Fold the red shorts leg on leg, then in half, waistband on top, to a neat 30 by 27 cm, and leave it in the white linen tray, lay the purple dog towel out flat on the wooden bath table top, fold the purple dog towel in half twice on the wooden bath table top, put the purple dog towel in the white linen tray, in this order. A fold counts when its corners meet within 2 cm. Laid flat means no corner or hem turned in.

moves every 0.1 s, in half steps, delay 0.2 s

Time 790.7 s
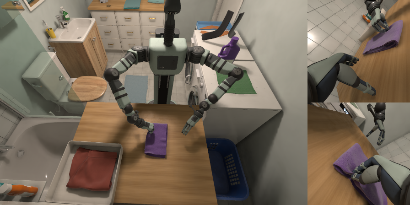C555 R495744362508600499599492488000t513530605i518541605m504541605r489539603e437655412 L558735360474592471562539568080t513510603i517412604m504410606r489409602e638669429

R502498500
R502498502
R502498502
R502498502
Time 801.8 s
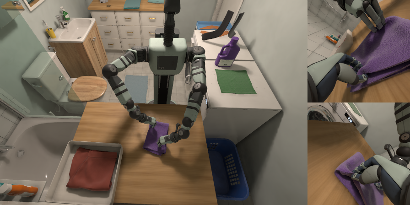C555 R498739370508600500600492495000t513531605i518542605m504541605r489538603e436649414 L515745338485599499598515511016t513476605i517447606m504447606r489450602e574674401

Lt500493499i500507499m499507499r500505500
Lt500493499i500508499m500506499r500506500
Ri496473483 Lt500493499i500508498m500506499r500505500
Lt501497499i500507498m500507499r500505500
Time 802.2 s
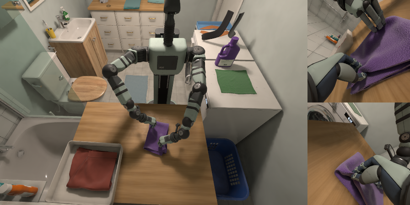C555 R498739370508600500600492495000t513531605i518542605m504541605r489538603e436649413 L515745338485599499598515511006t512472605i518453606m503454606r489456602e574674401

Li500505499m500507499
Lt502486496i499507498m501504498
Lt504468487i498516493m502508495
Lt507455474i497524486m502512491
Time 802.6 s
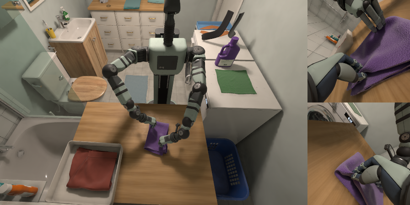C555 R498739370508600500600492495000t513531605i518542605m504541605r489538603e436649413 L515745338485599499598515511004t512474606i518456606m502457607r489461603e574674401

Lt508454469i497526484m501515490
Lt507455470
L500500504m502515491
hold
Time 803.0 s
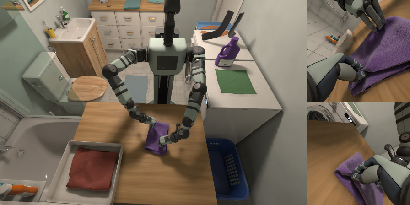C555 R498739370508600500600492495000t513531605i518542605m504541605r489538603e436649413 L515745338485599499598515511000t513469605i518457606m503456606r489461603e574674401

L498500504i497527484m502516491
L498498504
L496500506
hold
